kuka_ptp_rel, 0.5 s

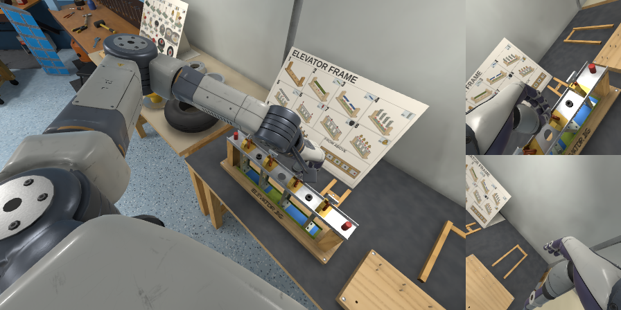R joints 117 89 -67 107 -86 102 -161, 392 -469 557, 0 0 -100, 100 0 0, 96, tips 15 -12 123, 21 106 124, 4 106 125, -13 107 122, -28 104 102. L joints 88 42 -102 124 50 -57 58, 468 57 227, 0 1 -100, -80 59 1, 0, tips 16 -43 122, 23 -59 125, 6 -55 123, -10 -40 63, -21 -39 57. Torso joints 857. Base. Camera 112 42 702, 51 34 -79, 56 -83 0

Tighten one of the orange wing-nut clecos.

R: PTP_REL {A1 0.03, A2 -0.01, A3 0.03, A4 0.07, A5 0.02, A6 0.05, A7 0.07}
L: PTP_REL {A1 3.35, A2 0.17, A3 -2.54, A4 -11.89, A5 42.73, A6 13.22, A7 -67.94}
L: SET_thumb({thumb_x -1.4, thumb_y 2.2, thumb_z 1.4})
L: SET_index({index_x -0.1, index_y 0.0, index_z 0.5})
L: SET_middle({middle_x 0.3, middle_y 0.2, middle_z 0.4})
L: SET_ring({ring_x 0.1, ring_y 0.3, ring_z -2.7})
L: SET_little({little_x -0.1, little_y -0.1, little_z -3.7})
